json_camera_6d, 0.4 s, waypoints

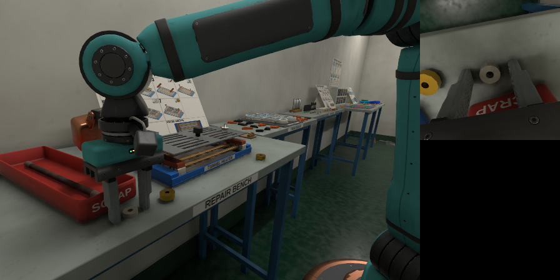R -134 114 354, -3 97 25, -63 17 -76, 44. Camera 217, 3 -97 -25
{"arm": {"position": [-0.134, 0.114, 0.354], "rotation": [0.775, 0.180, -0.606, -0.632, 0.172, -0.756], "gripper": 0.044}}

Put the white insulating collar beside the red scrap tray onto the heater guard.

{"arm": {"position": [-0.134, 0.115, 0.354], "rotation": [0.775, 0.180, -0.606, -0.631, 0.172, -0.756], "gripper": 0.000}}
